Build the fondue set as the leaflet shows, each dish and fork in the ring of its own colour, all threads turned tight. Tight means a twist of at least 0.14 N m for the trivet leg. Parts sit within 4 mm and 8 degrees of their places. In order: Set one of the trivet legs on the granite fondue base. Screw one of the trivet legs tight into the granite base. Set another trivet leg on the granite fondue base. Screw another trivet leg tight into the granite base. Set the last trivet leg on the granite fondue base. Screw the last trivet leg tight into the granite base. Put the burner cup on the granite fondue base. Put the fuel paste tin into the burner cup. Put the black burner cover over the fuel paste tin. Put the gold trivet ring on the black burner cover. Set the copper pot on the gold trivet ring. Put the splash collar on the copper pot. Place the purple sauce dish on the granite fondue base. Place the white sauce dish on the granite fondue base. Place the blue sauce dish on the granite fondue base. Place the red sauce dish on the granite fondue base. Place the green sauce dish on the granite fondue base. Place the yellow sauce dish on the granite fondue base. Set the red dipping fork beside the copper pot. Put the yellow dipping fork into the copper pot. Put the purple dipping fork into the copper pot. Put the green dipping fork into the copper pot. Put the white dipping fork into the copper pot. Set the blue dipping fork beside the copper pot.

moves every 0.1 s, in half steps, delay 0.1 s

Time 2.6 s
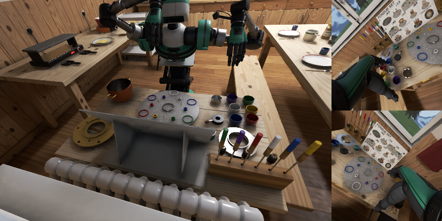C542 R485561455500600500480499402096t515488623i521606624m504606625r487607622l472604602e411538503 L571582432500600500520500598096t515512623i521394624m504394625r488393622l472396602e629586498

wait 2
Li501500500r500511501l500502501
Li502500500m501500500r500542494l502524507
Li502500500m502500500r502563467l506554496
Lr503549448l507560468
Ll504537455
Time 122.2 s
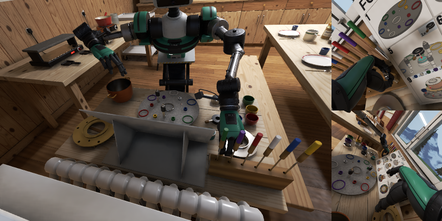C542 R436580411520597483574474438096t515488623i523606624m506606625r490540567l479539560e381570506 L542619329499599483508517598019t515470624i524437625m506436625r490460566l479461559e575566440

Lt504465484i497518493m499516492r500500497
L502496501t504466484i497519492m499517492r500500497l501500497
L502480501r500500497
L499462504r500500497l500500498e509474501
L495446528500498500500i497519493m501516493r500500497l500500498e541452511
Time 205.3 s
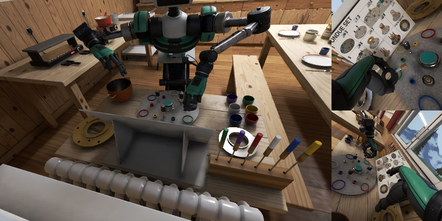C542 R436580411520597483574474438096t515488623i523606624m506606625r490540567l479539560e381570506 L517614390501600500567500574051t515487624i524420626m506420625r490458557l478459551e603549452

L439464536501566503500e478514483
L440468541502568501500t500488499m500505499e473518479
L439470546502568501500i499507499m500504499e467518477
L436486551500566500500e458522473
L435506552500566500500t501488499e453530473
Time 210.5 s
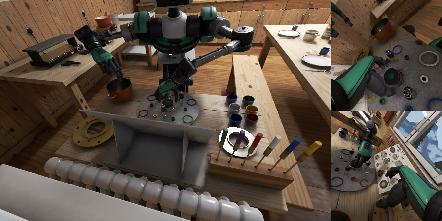C542 R432586408512599488566483426075t515501624i523589625m506592625r490540567l479539560e381571504 L495619406500600500597500474070t515496625i524411625m506411625r490459565l478460558e586564442

R472552466527552521500t500512500i500487500m500488500 L583450443e528480512
R472550466530556520500t500512500i500488500m500488500 L597448433l500501501e526484511
R472550466532558517500t500511500i500488500m500488500 L602450432e520488506
R473550469533558513500t500510500i500495500m500488500 L602450432e513486506
R473548469535558509500t500509500i500495500m500495500 L602448429e502484504
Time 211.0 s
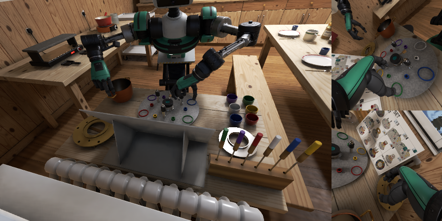C542 R424600400498599514523514404037t515519624i524570625m506573625r490540567l479539560e387573491 L519606389500600500597500474070t515496625i524411625m506411625r490460566l478461560e592560445

R470546470534558507500t500503500i500498500m500496500 L597450433e488484497
R470548470537558503500t500503500 L590458440e478484493
R467550467536558498500t500506499i499496499m500495499r500500499l500500499 L570464451
R464554468535558495500t500502500i500499500m500499500 L550474466
R463556470532554493500i500501500 L528484480
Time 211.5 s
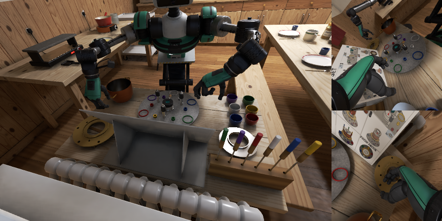C542 R416612393514589543475545414025t515527624i523566625m506567625r490540566l479539559e397575475 L539595376499600500597501474070t515496625i524411625m506411625r490460566l478461560e588556443

R463554470528550490500
R468548473521540490500i500501500l500500501 L502498497
R476538481515528493500
R484524489508516496500
R492512494
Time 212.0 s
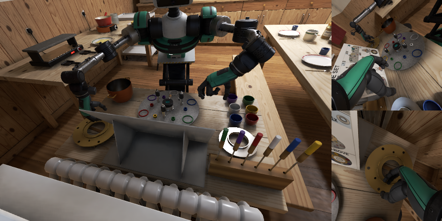C542 R410623387535579551455562435028t515526624i524568625m506568625r490540566l479539560e410575463 L541595374500600500596500474070t515496625i524411625m506411625r490460566l478461560e586556443

hold
hold
hold
hold
R497508498
R492520494
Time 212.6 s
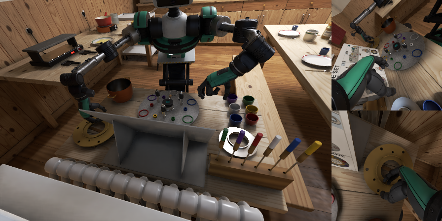C542 R410624387535579550455562435028t515526624i524568625m506568625r490540566l478539560e410575463 L541595374500600500596500474070t515496625i524411625m506411625r490460566l478461560e586556443

R491532492
R493538493
R497540498
R502536501499500502500
R504522505
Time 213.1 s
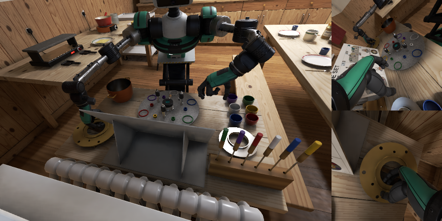C542 R408633385536579551455562436028t515526624i524568625m506568625r490540566l478539560e414576461 L541595374500600500596500474070t515496625i524411625m506411625r490460566l478461560e586556443

R506508509t500503500i500498500m500497500
R503502509t500505500i500496500m500495500
Rt500505500i500496500
Rt500505500i500495500m500496500
Rt500501500i500499500m500499500
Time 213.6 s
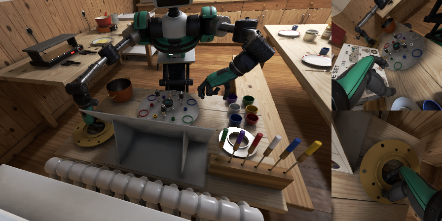C542 R409635386535579550455561435017t515531625i524563625m506562625r490540566l478539560e412579463 L541595374500600500596500474070t515496625i524411625m506411625r490460566l478461560e586556443

R502498501t501509497i499496499m500495498r500500499l500500499
Rt502520493i498491497m500491496r500500497l501500497
Rt502524490i498488496m499488494
R500494500t502519492r500500497l501501497
R500480500t502518493i499487496m499489495r500500497l501501497
R499460502t502516494
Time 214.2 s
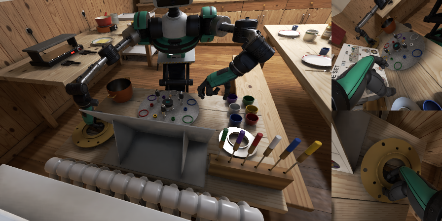C542 R409635387535579551455562436009t515538622i523563625m505560625r490540562l479539556e411579463 L541595374500600500596500474070t515496625i524411625m506411625r490460566l478461560e586556443

R495432511t502515494i499487496r500500497l500500498
R487412525t502513496i499490497m500490496l500500498e457472527
R473410554t502511496i498491497m500491496r500501497l500500498e432476553
R458424583t502509498i498492498m500492497l500501498e416484576
R450440604t502507498i499493498m500494497
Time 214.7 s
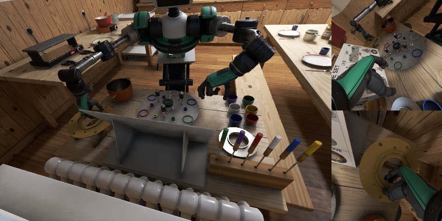C542 R405617394535579550455561435009t514537623i524563625m506560625r490540558l479540553e398574473 L541595374500600500596500474070t515496625i524411625m506411625r490460566l478461560e586556443

R454448609t502506498i499493498r500501499l500501499
R485444606t501504499i499494498m500495497l500501499
R524438596t500503499r499501499
R568436571i499491497m500494497r499501499
R598442545t500505499i499490497m500492497r500502499
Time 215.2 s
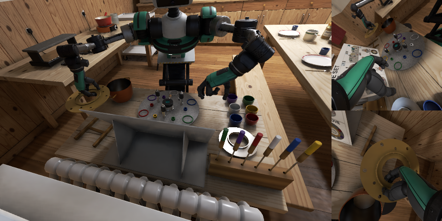C542 R402603420535579550454561435011t515537623i524564625m506561625r490542556l478541551e385571495 L541595374500600500596500474070t515496625i524411625m506411625r490460566l478461560e586556443

R616448519t501508498i499490497m500492496e507488478
R620454505t502509497m499492496r500501500e514478466
R625464498501502498500e520468453
R624476496t501507498i499493498m499493497e524470451
R627498492498506499500i499492498m500494497e530482445 L501500503
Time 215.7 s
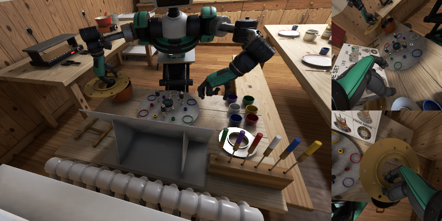C542 R432593424535579551454562436010t515536623i524563625m506560625r490543556l478542551e388566486 L541595374500600500596500474070t515496625i524411625m506411625r490460566l478461560e586556443

R626512489497508501500e536486444
R625522491499510502500t501506499e542494442
R625520491498510499500t501505499i498493498e549500439
R625522491498512499500t502504499i498494498e557506438
R623522490497514501500t501502499i499495498m499496497e565508438
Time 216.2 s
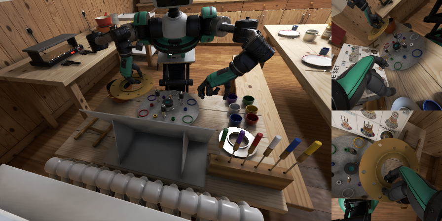C542 R465597422539578548450562440011t515536623i524563626m506561625r490543556l478542551e400565470 L541595374500600500596500474070t515496625i524411625m506411625r490460566l478461560e586556443

R623524490497514501500t501501500m500496498e572508440
R622528492497512501500t501502500i499493498m500495498e575510444
R609528493497508501500t501506498i499490497m500492496e573508453
R594530494497506501500t502509497m499491495e565510462
R563528497497506501500t502508498m499492496e545510477
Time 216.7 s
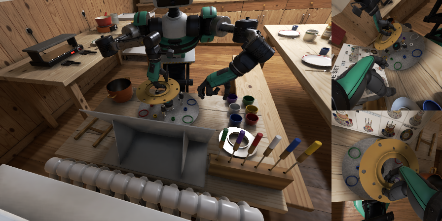C542 R495605419544578544444562445011t515536623i524563625m507561625r490543556l478542551e419567457 L541595374500600500597500474070t515496625i524411625m506411625r490460566l478461560e586556443

R534526499m499493497e525512488
R513512499e509504497
Rt502507498
Rt502506498i498493498m500494497
Rt502504499i499494498m500495497
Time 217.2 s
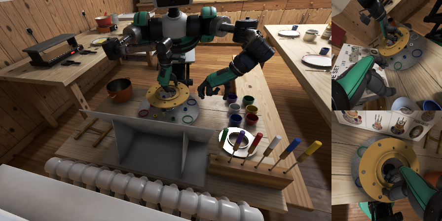C542 R502609419545579543443562446011t515536623i524563625m506560625r490543556l478542551e422569455 L541595374500600500596500474070t515496625i524411625m506411625r490460566l478461560e586556443

hold
Ri499493498
Ri499492498m500494497
hold
Rt502505499
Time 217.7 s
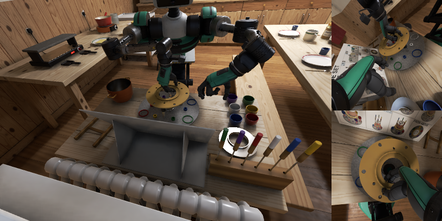C542 R502609419545579543443562446011t515536623i524563625m506561625r490543556l478542551e422569455 L541595374500600500596500474070t515496625i524411625m506411625r490460566l478461560e586556443

Ri498492497
Rt501504499i498493498
Ri499494498
Ri499493498
hold
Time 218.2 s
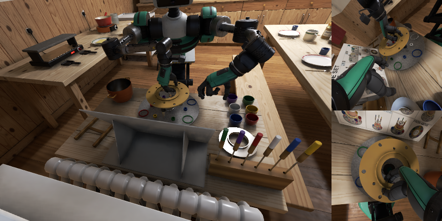C542 R502609419545579543443562446011t515536623i524563625m507561625r490543556l478542551e422569455 L541595374500600500596500474070t515496625i524411625m506411625r490460566l478461560e586556443

hold
R501498503495504504500
R499504504494508505500
R498508506494510505500
R498512506494508505500
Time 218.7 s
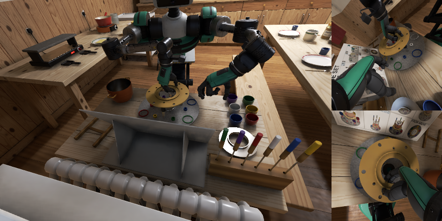C542 R502610419545580539440560447011t515536623i524563625m507561625r490543556l478542551e422569455 L541595374500600500596500474070t515496625i524411625m506411625r490460566l478461560e586556443

R501514503495506504500
R501514503
R500508500
hold
hold
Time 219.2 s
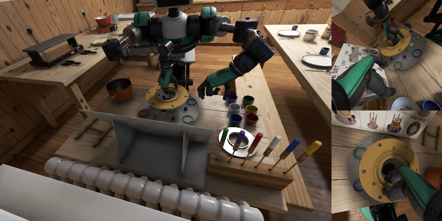C542 R502614419545582536437558448011t515536623i524563625m507561625r490543556l478542551e422570456 L541595374500600500596500474070t515496625i524411625m506411625r490460566l478461560e586556443

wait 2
R501500503500500500500t501502500i499496499m500497499
Rt501500500i500499500m500499500
R499498502t500499500i500501500m500501500
Rt500498500i500502500m500502500
Rt500497500m500502499
Rt500497500i500502500m500502499
Rt500493500i500504499m500506499r500498503l500499503
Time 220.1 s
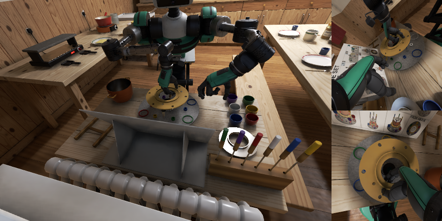C542 R502614419545581536437558448017t515533623i524566626m507564625r490543556l478542551e421570456 L541595374500600500597500474070t515496625i524411625m506411625r490460566l478461560e586556443

Rt500494501i500503500m499506500r500499503
Rt500495501i500501500m499504500r500498506l501497504
Rm500500501r500499504l501499504
R499500497m500499500r500500504
R496500492r500500502l500500503
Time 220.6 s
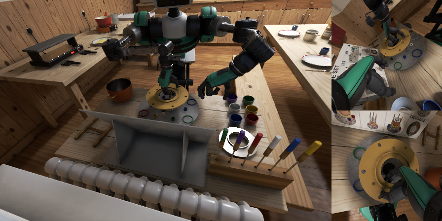C542 R502614419545582536437558448028t515526624i524569625m506569625r490541562l479539556e422570456 L541595374500600500596500474070t515496625i524411625m506411625r490460566l478461560e586556443

R492500487r500500502
R491500484r500500502l500500502
R495492489r500500502
R498480496r500499501
R500466500r500499501
